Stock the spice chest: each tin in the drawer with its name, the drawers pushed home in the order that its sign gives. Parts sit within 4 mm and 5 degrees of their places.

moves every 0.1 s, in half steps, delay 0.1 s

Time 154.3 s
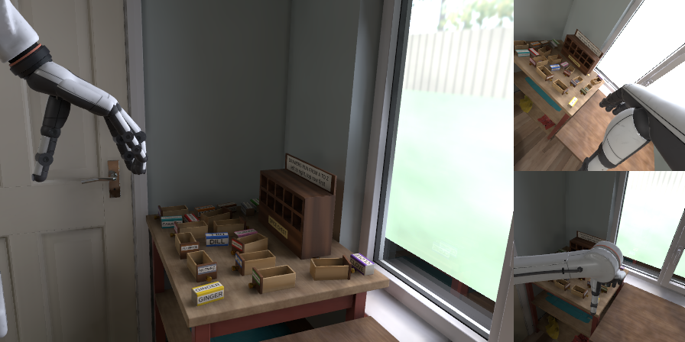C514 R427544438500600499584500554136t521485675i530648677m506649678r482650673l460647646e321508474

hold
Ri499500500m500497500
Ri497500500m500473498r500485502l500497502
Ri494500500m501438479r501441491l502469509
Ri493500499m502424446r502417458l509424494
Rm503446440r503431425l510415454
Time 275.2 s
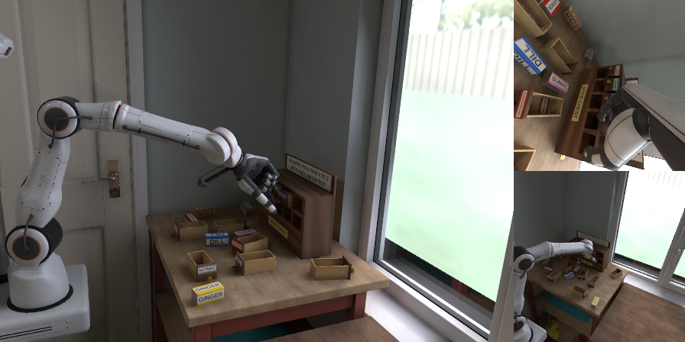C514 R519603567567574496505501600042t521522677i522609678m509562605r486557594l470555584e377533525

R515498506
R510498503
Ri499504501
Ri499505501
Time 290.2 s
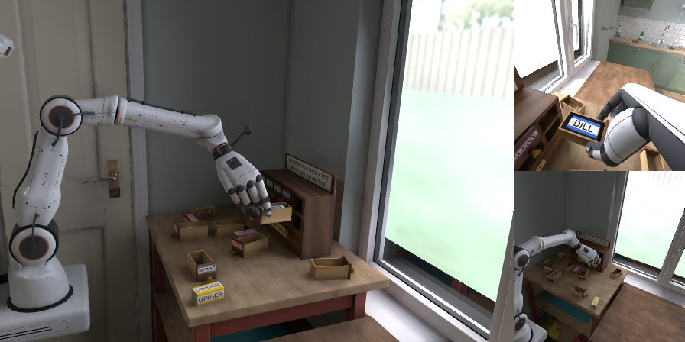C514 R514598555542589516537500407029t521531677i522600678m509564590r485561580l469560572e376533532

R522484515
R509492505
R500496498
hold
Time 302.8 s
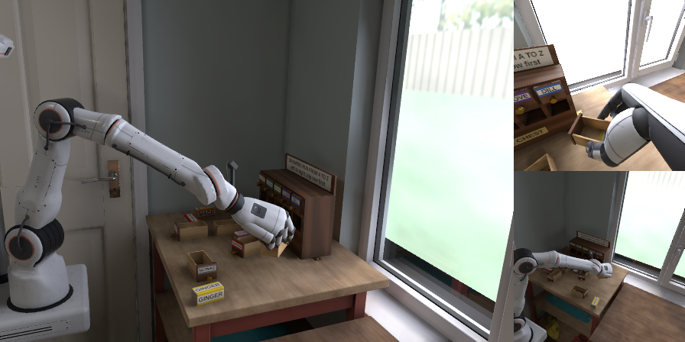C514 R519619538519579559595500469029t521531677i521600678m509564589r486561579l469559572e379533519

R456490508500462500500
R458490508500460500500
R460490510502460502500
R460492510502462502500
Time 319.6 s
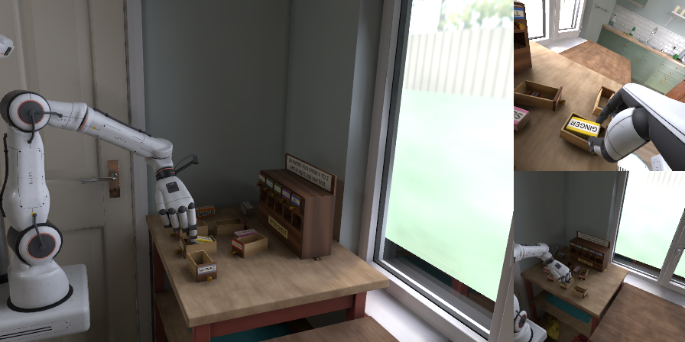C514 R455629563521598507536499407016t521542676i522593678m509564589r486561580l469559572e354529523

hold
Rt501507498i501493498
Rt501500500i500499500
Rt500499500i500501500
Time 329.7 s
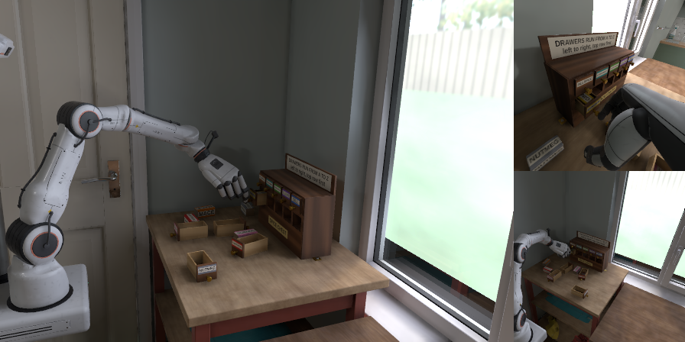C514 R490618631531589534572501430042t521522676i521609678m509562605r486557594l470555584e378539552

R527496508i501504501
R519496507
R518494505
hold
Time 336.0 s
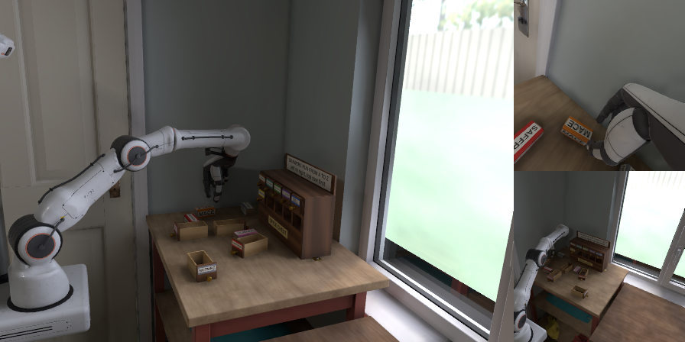C514 R463626655496600496447501585025t522534677i522599679m509562605r486557594l469555585e407565567

R498530498
R499534496
R498530498
R498526498502500498500
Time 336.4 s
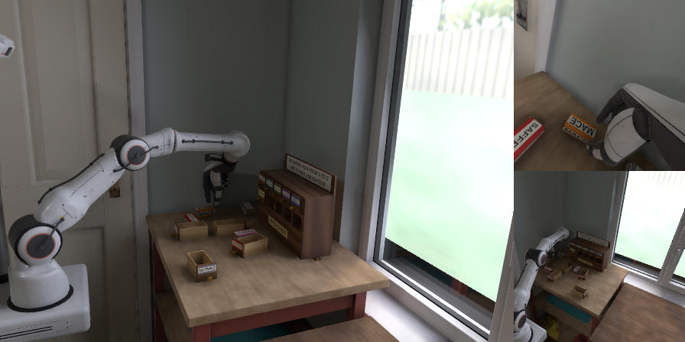C514 R463632655496600497448501585025t522534677i522599679m509562605r486557594l469555585e407564566

R498522498
R499510496
hold
R498498498
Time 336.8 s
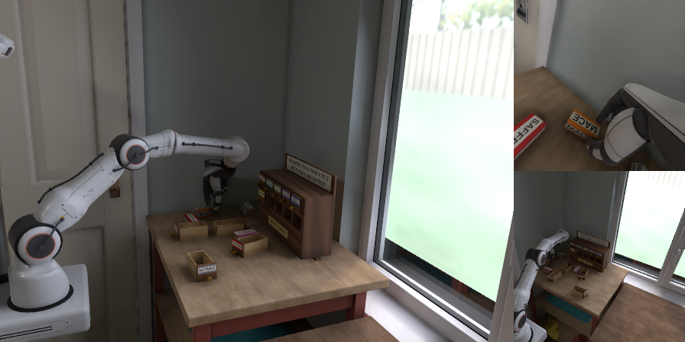C514 R463636654496600497448500585025t522534677i522599679m509562605r486557594l469555585e407564566

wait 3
Rt500505500i500493500
hold
Rt500505500i500493499m500500501
Rt500504500i500496499
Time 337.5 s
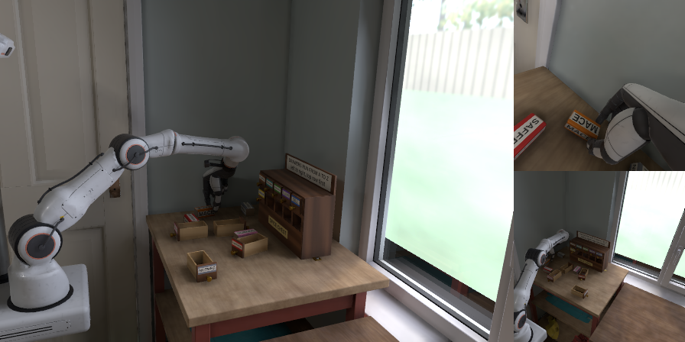C514 R463636655496600497448500585019t522538677i522594679m509562605r486557594l469555585e407564566

Rt500505499i500493498m500500499r500500499l501500499
Rt500510497i501488497m500500496r500500496l501501496
Rt501515496i502483496m500500495
Rm500500495r500500496l501501496
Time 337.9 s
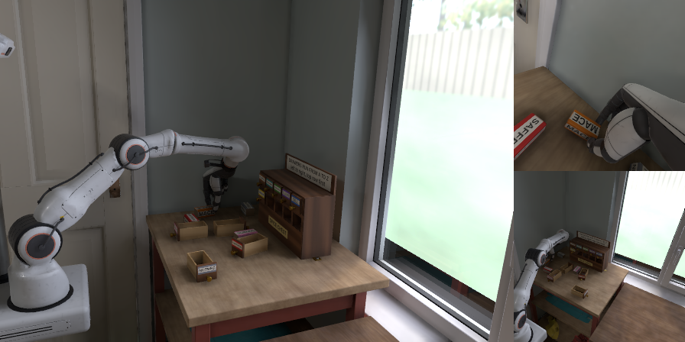C514 R463636655496600497448500585016t522539677i522592678m509562604r486557592l470556583e407564566

R503488490500502500500m500500495r500500496l501501496
R509470479500502498500m500500496r500500496
R518454460503504494500m500500496r500501496l500501497
R527446439505508491500m500500496r500501496l500501497
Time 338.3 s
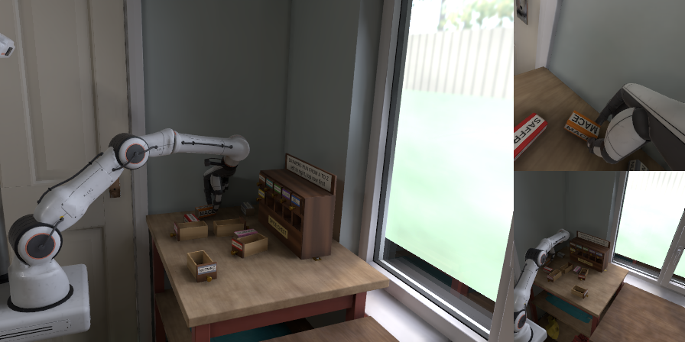C514 R464633653497600497449501586016t521539677i522591678m509562597r486557587l470557578e406562565

R536446424508510489500m500500496r500501496l500501497
R536450421508510489500m500500496r499501496l500501497
R538456421506510489500m500501496l500501497
R539456419504510486500r499502498
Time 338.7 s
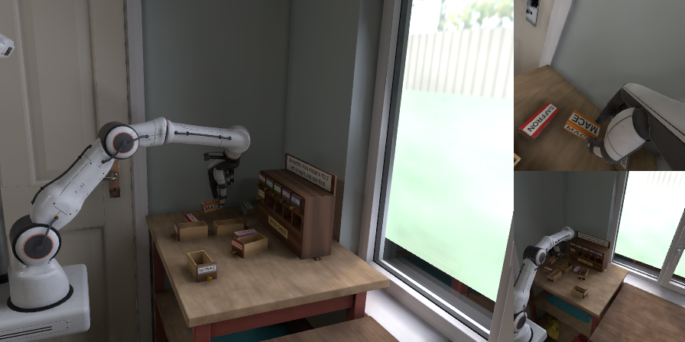C514 R472623639504600503455499589016t521539677i522591678m509562592r486558582l470558574e402552554

R539460417504512486500
R539464419504512486500
R540470421504510486500
R535480428504510486500
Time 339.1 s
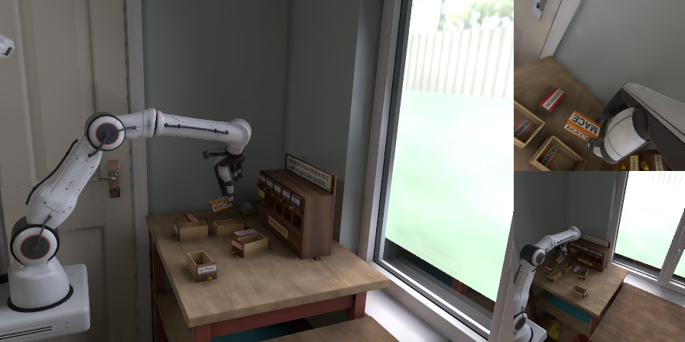C514 R482614621515599507463499593017t521539677i522591678m509563590r486560580l469559572e396544543

R527498443501508490500
R515514466499504494500
R506518485499502496500
R501508494
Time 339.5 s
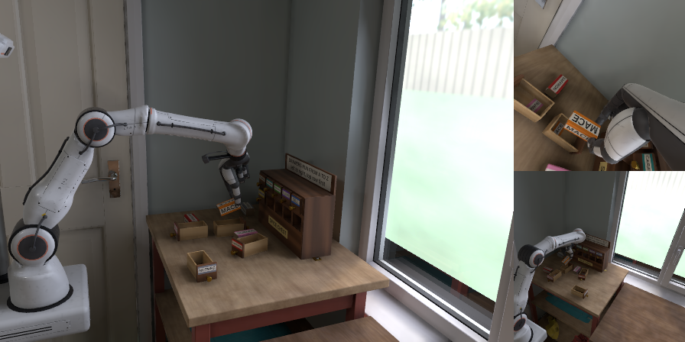C514 R488613609523597508468500595017t522539677i522591678m509563590r486560580l469559572e393541537

hold
R498498500
hold
hold
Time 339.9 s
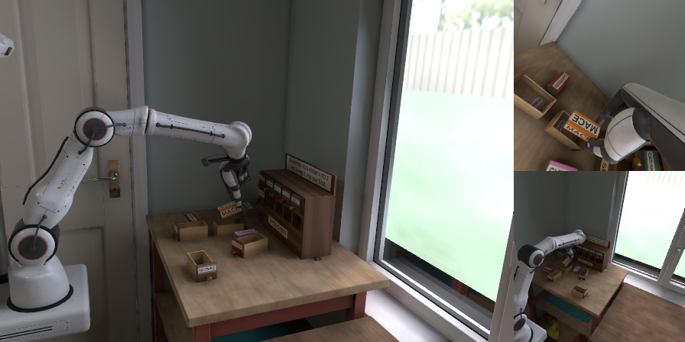C514 R489615609524597508468500595017t522539677i522591678m509563590r486560580l469559572e393541537

hold
R498498500
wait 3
R494518499
R492538499502498500500
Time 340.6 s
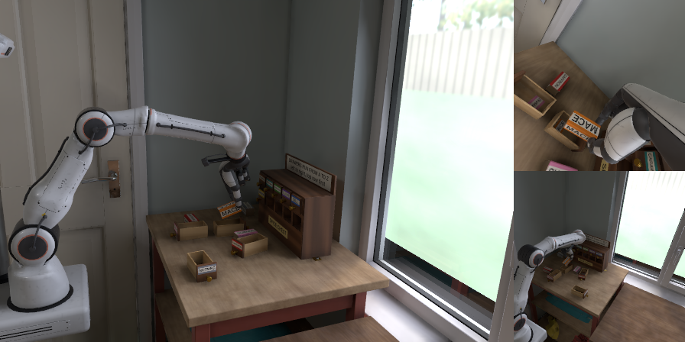C514 R489615609524597508468500595017t521539677i522591678m509563590r486560580l469559572e392541537

R496548499
R498546498
R498538498
R496526497
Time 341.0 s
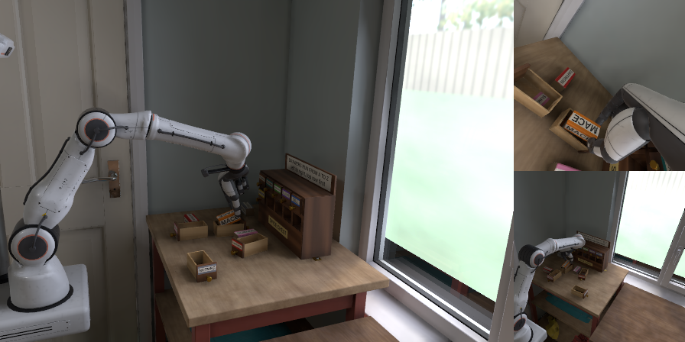C514 R488625609523597508467500595017t521539677i522591678m509563590r486560580l469559572e394541538

R496516497
R494512497
hold
hold
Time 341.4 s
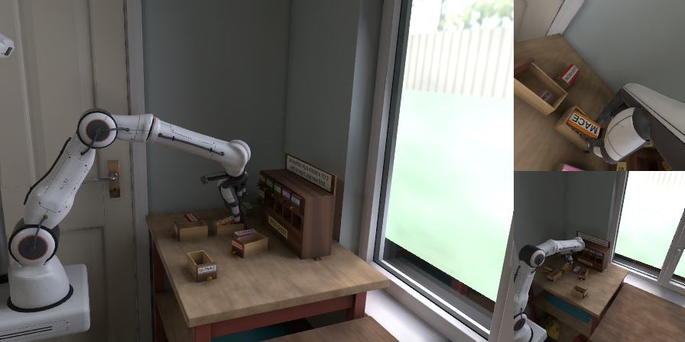C514 R488629609524597508468500595017t522539677i522591678m509563590r486560580l469559572e394541538

hold
hold
Rt501512497i502489497m500501499r500501499
Rt500504499i500496499m500501500
Rt500499500i500501500m500499500r500499500
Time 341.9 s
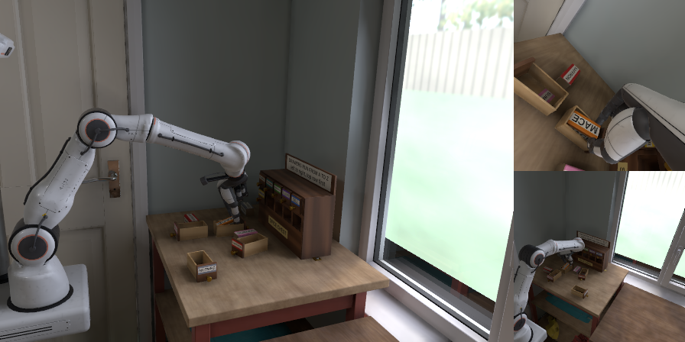C514 R487630609524597508468500595017t522539677i522591678m509563589r486560580l469559572e394541538

Rt500499500i500501500m500499501r500499500
Rt500498500i500502500
R498498500498500500500t500498500i500502500
R500498500493500507500t500494500i500507500m500500502r500500502l500499502
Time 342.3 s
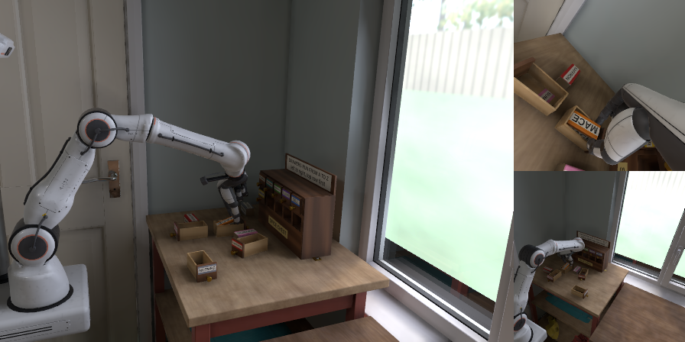C514 R487630609524597508468500595021t521536677i521594678m509563590r486559580l469559572e394541538

R500498500487502518500t500490500i500511500m500500505r500499505
R502498500482502524500t500489500i500512500m500500508l500499506
R502498500478502523500t500494500m500500509r500498509l502496506
R502498502478502523500m500500508l501498507
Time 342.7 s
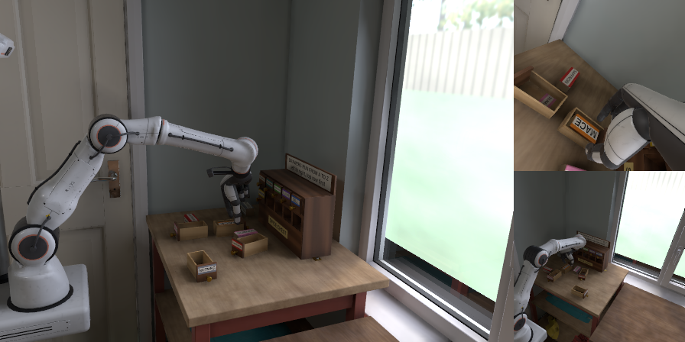C514 R487630608509600495468507594038t521525677i521607679m509562598r486558586l469557578e402548543

R502500502483500522500m500499507r500499506l501499506
R500510500487500516500r500500503
R500522498r500500503
R498526500l500500501
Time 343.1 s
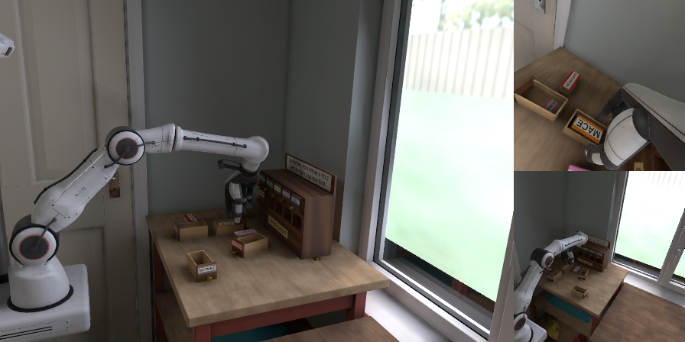C514 R487631608497599486467513594038t521525677i521608679m509561605r486557592l470556584e409555547

R498524498500500500500
R498514498
hold
hold
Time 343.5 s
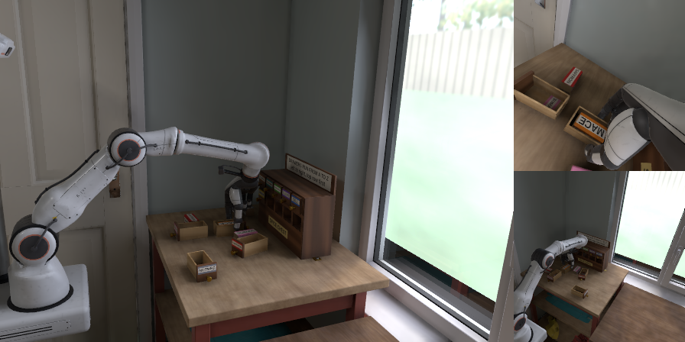C514 R487636608497599485467513594038t521525677i521608679m509561605r486557594l469555584e410556547

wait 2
Rt500506500i500493499
hold
Rt500505500i500494500
Rt500501500i500499500
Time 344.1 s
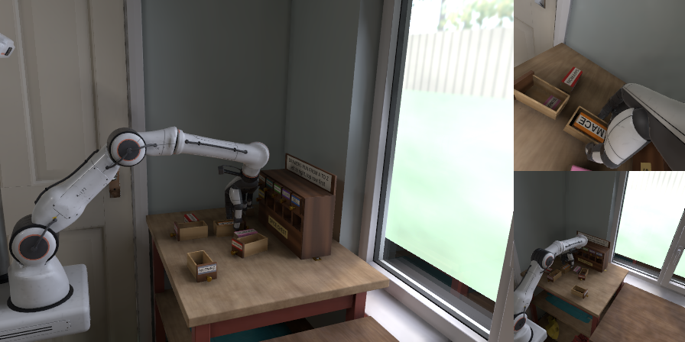C514 R487636608497599485467513594032t521529677i521603678m509561605r486557594l469555584e410556547

Rt501510498i501490498m500500498r500500498l501500499
Rt501520496i502480496m500500495r500500496l501501496
Rt502528493i503474493r500500496
Rt502526494m500500495r500500496l501501496
R498492500500502502500t502528493i503473493m500500495r500500496l501501497
